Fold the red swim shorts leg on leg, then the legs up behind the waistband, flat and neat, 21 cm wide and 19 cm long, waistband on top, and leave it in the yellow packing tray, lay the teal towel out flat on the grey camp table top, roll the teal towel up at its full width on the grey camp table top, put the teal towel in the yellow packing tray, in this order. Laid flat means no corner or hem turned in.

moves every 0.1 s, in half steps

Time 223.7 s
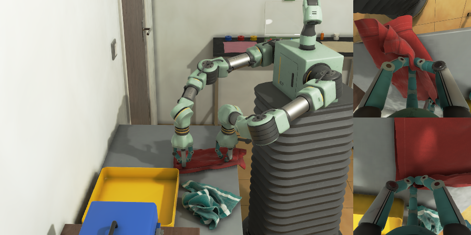C526 R500763670500600501591500459003t500498646i508509646m490510645e530682730 L547763680496598521529521407003t500511646i508495646m493497647e573688605

R503496503504500499500 L503496495530502502500
L503496495534500501500
R503496503504500499500 L501496496535500501500
L501496496535500501500
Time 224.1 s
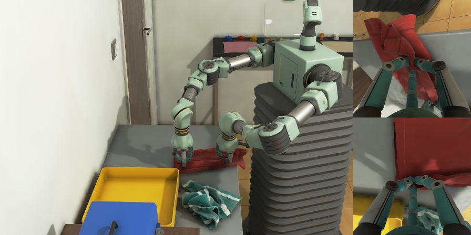C526 R500763671501600503591501459003t500498646i508509646m490510645e531682729 L547763679496592540528539413002t500511646i508495646m493496647e581693597

R503496503504500499500 L501496496536502503500
R504496505504500499500 L501496496536502503500
R503496503504500499500 L499496496534500503500
R503496503 L499496496532500502500
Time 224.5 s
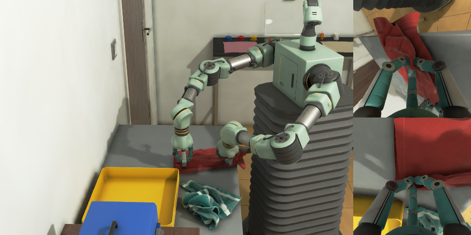C526 R500763671501600505591501459003t500498646i508509646m490510645e532682727 L546762678495581558527557423002t500511646i508495646m493496647e591699591

R503498503502500499500 L499496496525500501500
R504498505502500499500 L499498498519500501500
hold
hold
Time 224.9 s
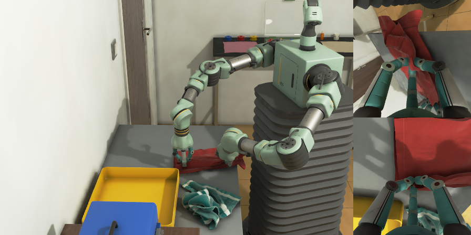C526 R500763671502600506591501459003t500498646i508509646m490510645e532682726 L546762678495574567527565429002t500511646i508495646m494496647e596703589

hold
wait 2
R504496505 L503496503
L504496505
R502496508
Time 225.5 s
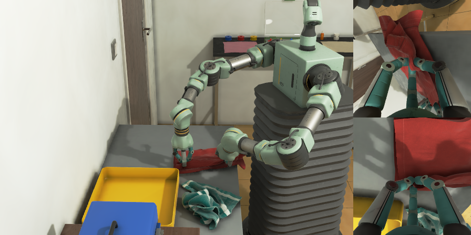C526 R500763671502600506591501459003t500498646i508509646m490510645e532682727 L546762678495574567527565429002t500511646i508495646m494496647e596703588

L502498506
hold
hold
hold
hold
R503498503
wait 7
Rt500528479 Lt500473482i467519470m534519467
Rt500517487i478482481m520485484 Lt500482488i476514480m524514478
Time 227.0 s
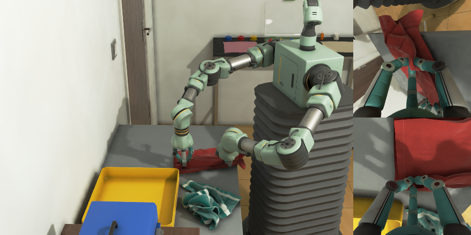C526 R500763671502600506591501459003t500498647i508509646m490509645e532682727 L546762679495574567526565429002t500511646i508495646m493496647e596703589

Rt500495497i497494495m503495497 Lt500500497i497502494m503502493
Rt500481499i513503500m490503501 Lt500513501i512493500m486492499
Rt500477500i516506501m487505502 Lt500515502i515491501m484490500
Rt500479501i517509502m485506503 Lt500515502i517491503m482489502
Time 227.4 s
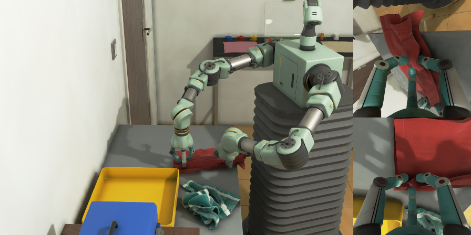C526 R500763671502600506591501459027t500478646i519511646m481511645e532682727 L546762679495574567527565429027t500523646i518489646m482490646e596703589

Rt500491501i508504502m493503502 Lt500506501i508495502m491495502
Rt500499501i502501501m498501501 Lt500501500i502499501m498499501
Rm501500500
Rt500501500i498499499m503499499
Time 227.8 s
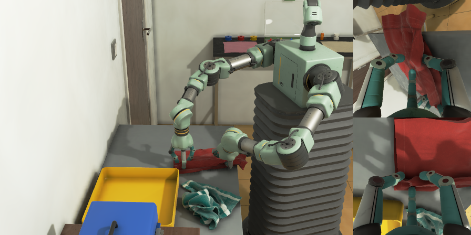C526 R500763671502600506591501459037t500473647i523513647m477513647e532682727 L546762679495574567527565429037t500527647i523487647m477487647e596703589

Rt500501500i499500500m501500500 Lt500499500
Ri499500500
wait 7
R502492501 L502494499498502501500
R503488497498500501500 L500490494497504503500
R504478493496500501500 L501482487495506505500
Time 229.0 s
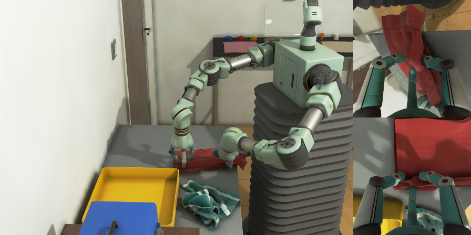C526 R500763671502600506591501459036t500474647i522513647m478513647e532681727 L546761678495575566526565428036t500526647i523487647m477487647e596702588

R504472491494500502500 L499476482494508508500
R504466493494502502500 L501470479490512509500
R505464495496504501500 L500466477488514509500
R507462496496506501500 L500464477486514510500
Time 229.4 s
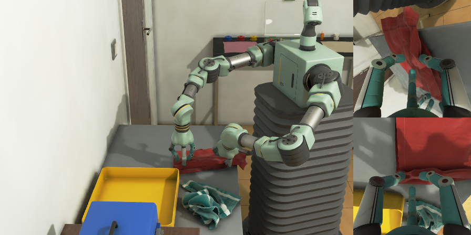C526 R501758669501600503591500458036t500474647i522513647m478513647e531678728 L546757674495578563518562424036t500526647i523487647m477487647e596698587

R507460496498508501500 L500464477486514508500
R510462497498510501500 L502462479484514509500
R510462499498510501500 L502462479484516509500
R509462502496508501500 L503462481486514508500
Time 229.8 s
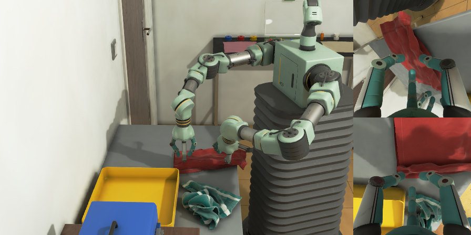C526 R502751668501600502588500453036t500474647i522513647m478513647e530674729 L546751669496583556507556417036t500526647i523487647m477487647e595691585

R509466502496506501500 L502466485488514508500
R507472502498506501500 L503472489489510507500
R506478500 L502478493493508506500
hold
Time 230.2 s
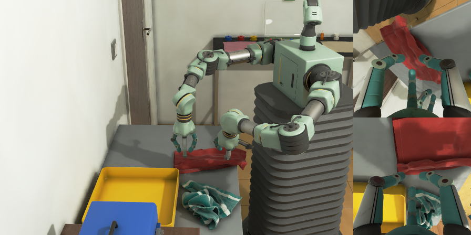C526 R502747668500600501587500450036t500474647i522513647m478513647e529671731 L546747667496586551499551414036t500526647i523487647m477487647e594686584

L502492499498502501500
hold
hold
hold
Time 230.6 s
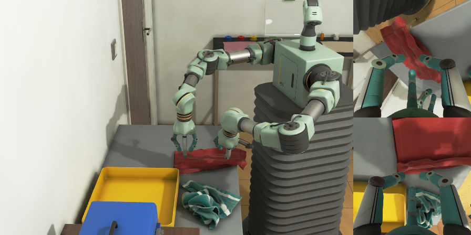C526 R503746667500600501586500450036t500474647i522513647m478513647e529670731 L546746666496587550498550413036t500526647i523487647m477487647e594685584

R507500511496502501500
R511502518492502500500
R518506526486504502500
R520510534482504501500e476508573
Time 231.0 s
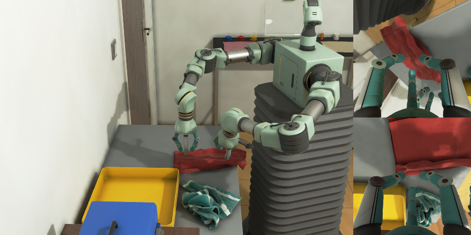C526 R504747670500600495586498449036t500474647i522513647m478513647e527670736 L546746666496586550498550413036t500526647i523487647m477487647e594685584

R525516539478506502500
R525520539475506500500
R525524537473506501500
R521524532473506501500
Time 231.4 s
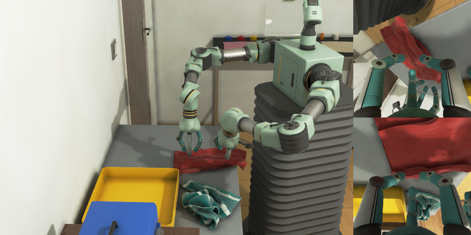C526 R508751676498598481584491446036t500474647i522513647m478513647e524674752 L546746666496587550498550413036t500526647i523487647m477487647e594685584

R517526524473506501500
R513528519473506501500
R508534512480506501500
R506538507487504499500
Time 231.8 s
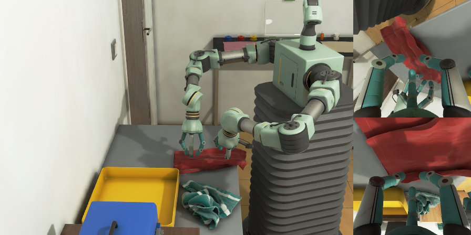C526 R510757678496594467582484445036t500474647i522513647m478513647e523681764 L546746666496587550498550413036t500526647i523487647m477487647e594685584

R503542503
R502540501498500501500
R501528498
R499514490
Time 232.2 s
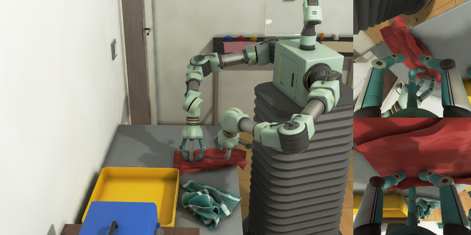C526 R510763678497594466582483445036t500474647i522513647m478513647e524687765 L546746666496587550498550413036t500526647i523487647m477487647e594685584

R496504476
R494500464
R492498456
R493496452
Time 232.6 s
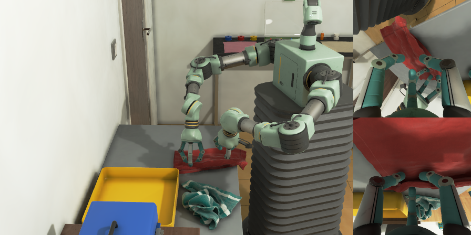C526 R509764671497594466582483445036t500474647i522513647m478513647e525688759 L546746666496587550498550413036t500526647i523487647m477487647e594685584

R491496453
R491496453
R491498453
R492498455
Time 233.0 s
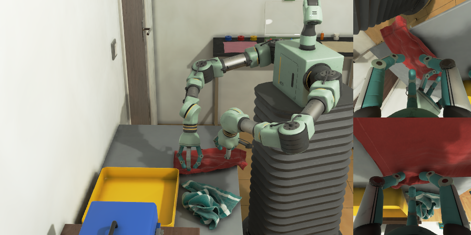C526 R507764663497594466582483445036t500474647i522513647m478513647e526689750 L546746666496587550498550413036t500526647i523487647m477487647e594685584

R494498462
R497498472
R500494484
R502486491
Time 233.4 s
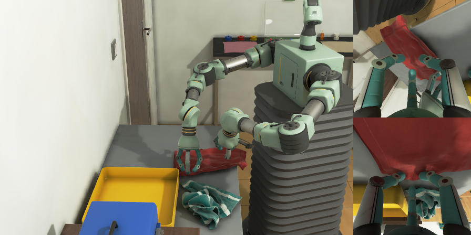C526 R506764657497594466582483445036t500474647i522513647m478513647e527689743 L546746666496586550498550413036t500526647i523487647m477487647e594685584

R503476495
R503466497
R508458498
R508450500
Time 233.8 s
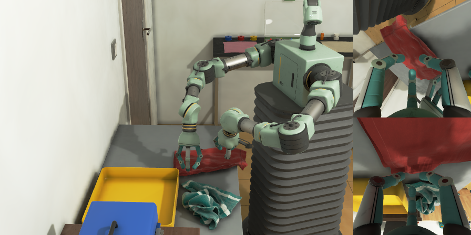C526 R506758656496594466582483445036t500474647i522513647m478513647e527686743 L546746666496586550498550413036t500526647i523487647m477487647e594685584

R511448501
R511446501
R511456501
R509466502
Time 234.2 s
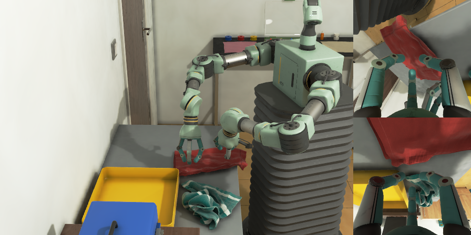C526 R508751656496594466582483445036t500474647i522513647m478513647e526681744 L546746666496586550498550413036t500526647i523487647m477487647e594685584

R504480501
R502488501
hold
hold
hold
